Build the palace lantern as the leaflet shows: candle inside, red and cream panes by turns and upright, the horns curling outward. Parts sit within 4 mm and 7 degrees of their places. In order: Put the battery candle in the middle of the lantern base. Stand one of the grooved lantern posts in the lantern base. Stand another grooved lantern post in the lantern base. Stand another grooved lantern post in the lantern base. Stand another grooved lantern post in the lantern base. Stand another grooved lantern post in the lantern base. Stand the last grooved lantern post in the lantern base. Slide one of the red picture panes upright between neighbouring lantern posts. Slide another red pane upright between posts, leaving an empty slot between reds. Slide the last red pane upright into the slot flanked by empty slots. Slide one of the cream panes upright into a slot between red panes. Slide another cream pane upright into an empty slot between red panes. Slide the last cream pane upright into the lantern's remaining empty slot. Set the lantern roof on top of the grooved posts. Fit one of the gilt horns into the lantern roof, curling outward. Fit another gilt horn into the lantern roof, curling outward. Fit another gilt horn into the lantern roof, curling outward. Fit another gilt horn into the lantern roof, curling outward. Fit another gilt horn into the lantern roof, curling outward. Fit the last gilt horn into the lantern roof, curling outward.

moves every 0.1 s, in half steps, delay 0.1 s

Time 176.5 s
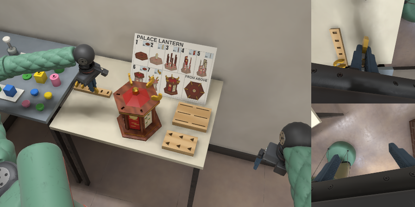C551 R592724365500600500587500451110e580689241 L427759487499600501463500407008e302730483

L565442421499428499500e573456533
L568444424499430499500e580454531
L571444427499434499500e586446528
L575450428500436500500
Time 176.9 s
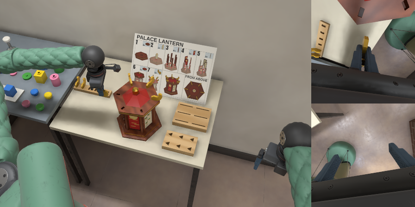C551 R592725365500600500587500451110e580689240 L440749473499600500506500400008e318719489

L577456432500434500500
L566474441499430499500
L552492453499428499500e563464509
L533512468500432497500e543476504
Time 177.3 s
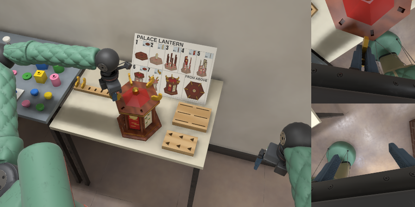C551 R592725365500600500587500451110e580689241 L455743460499600500555500416008e335709492

L516526482500444497500e521494503
L504534493499466499500
L499532499
L497518500
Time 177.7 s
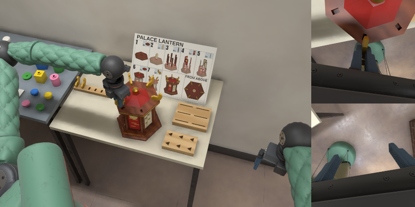C551 R592724365500600500587500451110e579689241 L458750458500600499575500434008e338709493

hold
hold
hold
hold
